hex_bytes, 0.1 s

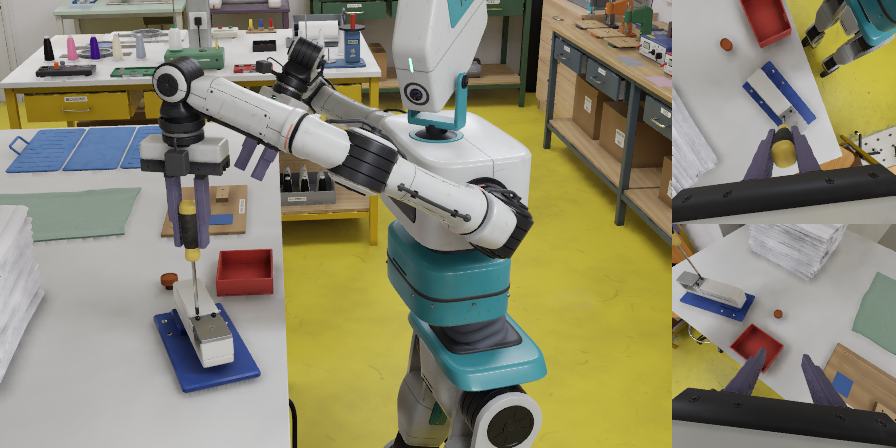R -184 590 1675, -46 84 -29, -53 0 85, 66. L -239 564 1268, 0 100 0, 98 0 -19, 29. Base. Camera 791, -1 39 92, 100 1 0

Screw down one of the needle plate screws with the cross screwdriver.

8008008008008008007CE8018008008017F0542EC0800800800
